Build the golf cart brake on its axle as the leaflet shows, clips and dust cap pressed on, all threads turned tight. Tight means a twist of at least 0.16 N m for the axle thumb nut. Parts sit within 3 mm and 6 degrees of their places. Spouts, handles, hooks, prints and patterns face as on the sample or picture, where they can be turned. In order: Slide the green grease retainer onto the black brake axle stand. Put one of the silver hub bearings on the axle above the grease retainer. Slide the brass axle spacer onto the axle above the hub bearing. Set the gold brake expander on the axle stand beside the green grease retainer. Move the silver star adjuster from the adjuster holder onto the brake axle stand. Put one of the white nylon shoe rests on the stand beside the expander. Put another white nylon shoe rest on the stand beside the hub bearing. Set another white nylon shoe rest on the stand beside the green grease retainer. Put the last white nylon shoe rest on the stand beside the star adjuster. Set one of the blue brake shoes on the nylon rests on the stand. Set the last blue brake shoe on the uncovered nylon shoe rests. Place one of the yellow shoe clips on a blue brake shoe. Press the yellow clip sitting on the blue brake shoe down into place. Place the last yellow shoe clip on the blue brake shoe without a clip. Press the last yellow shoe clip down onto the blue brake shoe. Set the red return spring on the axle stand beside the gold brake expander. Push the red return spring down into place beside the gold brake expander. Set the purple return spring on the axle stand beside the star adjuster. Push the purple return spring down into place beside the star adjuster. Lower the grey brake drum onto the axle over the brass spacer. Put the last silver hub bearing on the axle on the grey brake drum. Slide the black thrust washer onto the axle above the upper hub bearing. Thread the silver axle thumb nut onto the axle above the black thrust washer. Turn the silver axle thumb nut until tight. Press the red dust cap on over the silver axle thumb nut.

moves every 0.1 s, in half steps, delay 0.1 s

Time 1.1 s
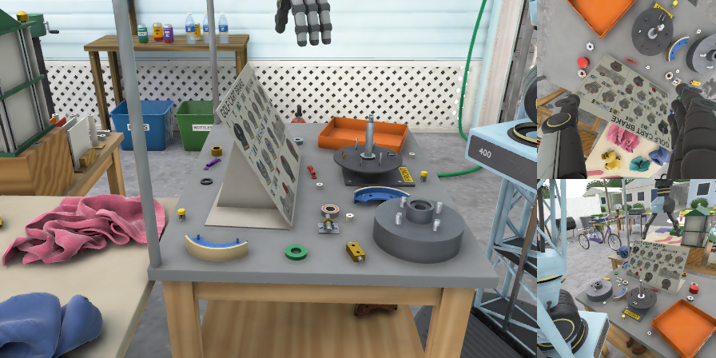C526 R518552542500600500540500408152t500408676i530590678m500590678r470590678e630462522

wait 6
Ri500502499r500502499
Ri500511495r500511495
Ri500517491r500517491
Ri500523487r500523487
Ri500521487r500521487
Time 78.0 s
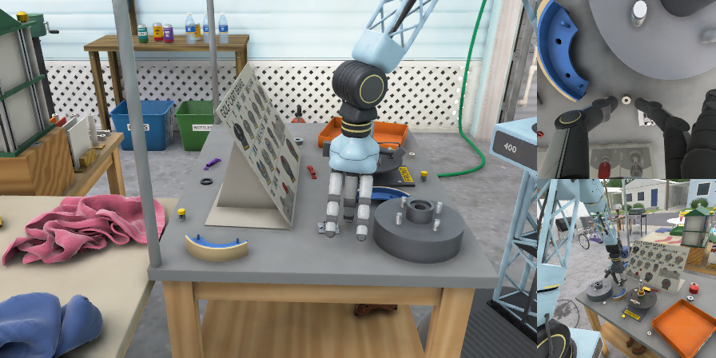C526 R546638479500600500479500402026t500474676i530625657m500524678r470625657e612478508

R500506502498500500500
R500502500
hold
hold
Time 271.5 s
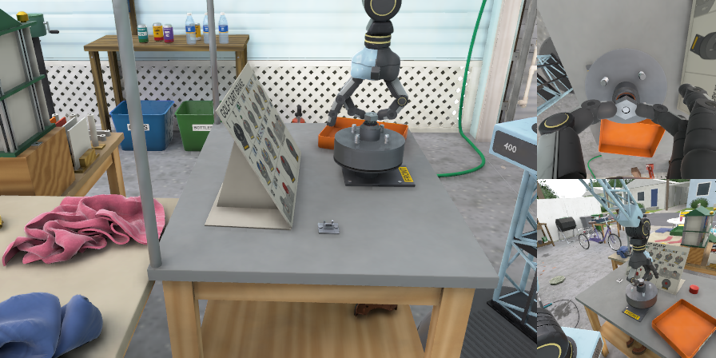C526 R565604535500600503408499539026t500473657i530594676m500523660r470599675e653461523

R500500500500584504500
R500500500500582502500
R500500500500582502500e498502502
R500500500500584502500
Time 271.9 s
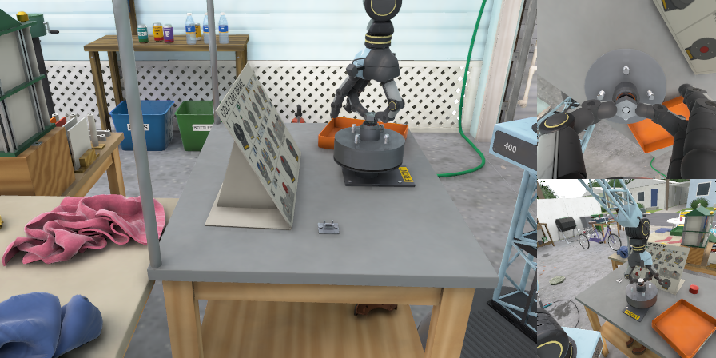C526 R565604535500600503447498585026t500474657i530594676m500523660r470599675e653461522

R500500500500584502500
R498500500502584502500
R500500500502584504500
R500500500502584504500
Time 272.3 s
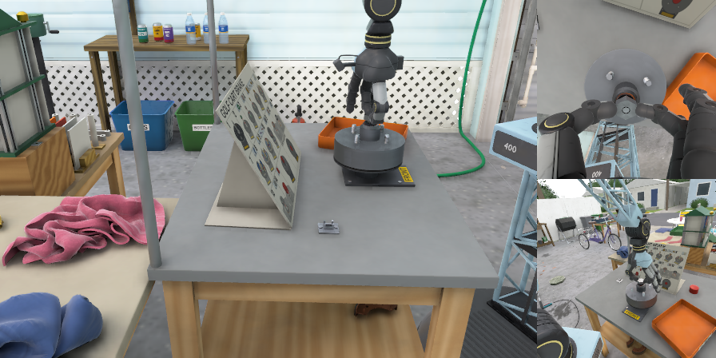C526 R565605535500600503507497600026t500474656i530594676m500523660r470599675e653461521

R500500500500584502500
R500500500500584502500
R500500500500584502500
R500500500500582502500
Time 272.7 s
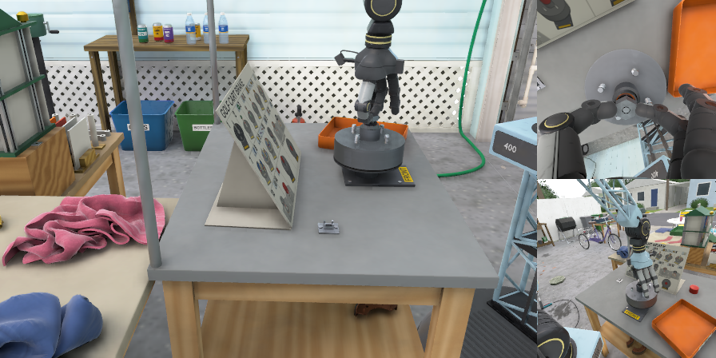C526 R565605535500600503563498577026t500474657i530594676m500523660r470599675e653461520

R500500500500582502500
R500500500502584502500
R500500500502582502500
R500500500500556502500
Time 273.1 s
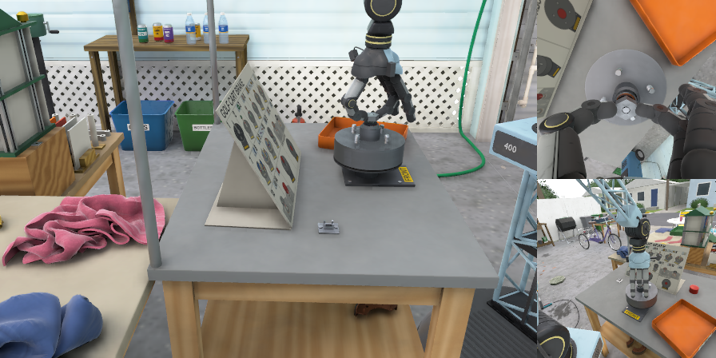C526 R565605535500600503596499527026t500474657i530594676m500523660r470599675e652461519

R500500500500524502500
hold
hold
Rt500506498m500488495
Rt500503499m500495498
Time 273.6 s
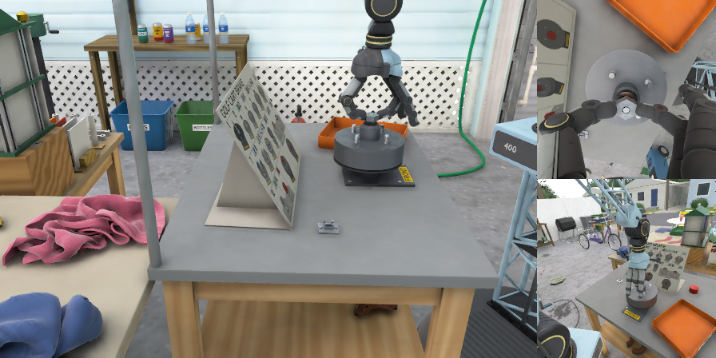C526 R565605535500600503599500517028t500473657i530594676m500524660r470599675e653461519

Rt500499500m500499500
Rm500501500
Rt500499500
Rt500499500m500501500
Rt500498500i500504498m500503500r500503498
Rt500493500i500510495m500507500r500508495
Rt500491501i500516492m500508500r500515491
Rt500495501i500521488m500505500r500516489
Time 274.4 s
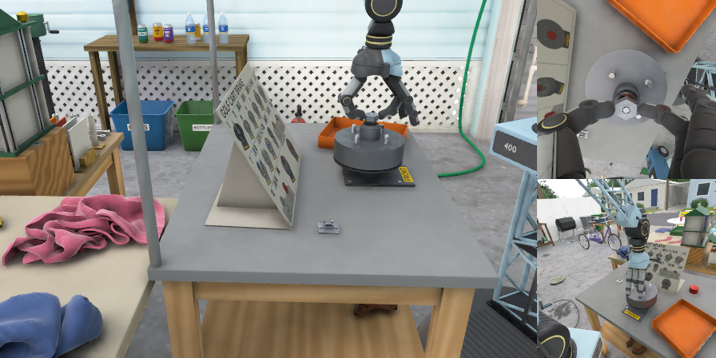C526 R565605535500600503599500517039t500467657i530603672m500530660r470607671e653461519

Rr500514490
Ri500513490r500506495
R500500500500498500500t500501500i500509493
R500500500500472498500r500505496
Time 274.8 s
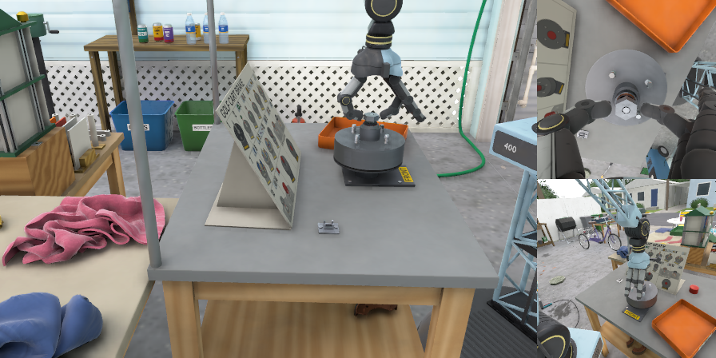C526 R565605535500600503598500518044t500465658i530621660m500532660r470616664e653461519

R500500500500440498500i500504497
R498500500500420498500r500505496
R500500500500416498500r500505496
R500500500500416496500r500505496
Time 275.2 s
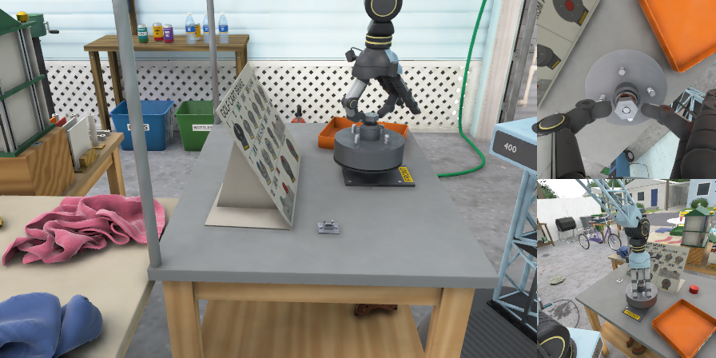C526 R565605535500600503577498564043t500466657i530625657m500532660r470621660e652461520

R500500500500416496500
R500500500498416498500
R500500500498416498500
R500500500500416498500
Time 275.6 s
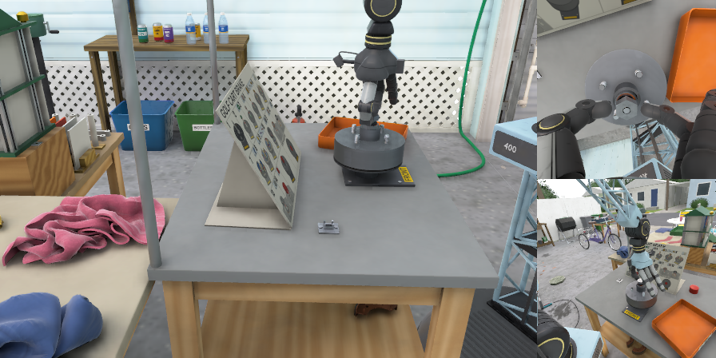C526 R565605535500600503525497597043t500466657i530625657m500532660r470624657e652461520

R498500500500416498500
R500500500500418498500
R500498502500418498500e502500512
R500498500500416498500
